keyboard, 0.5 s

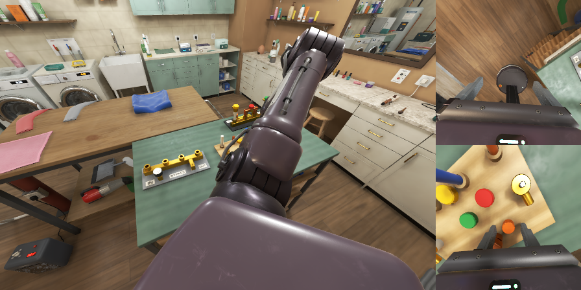R 244 577 573, 0 100 0, 100 0 -8, 53. L -427 280 -39, 0 100 0, 34 0 94, 110. Base. Head -70 44. Camera 614, 0 69 72, 100 0 0

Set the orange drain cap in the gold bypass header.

R> f11 x40
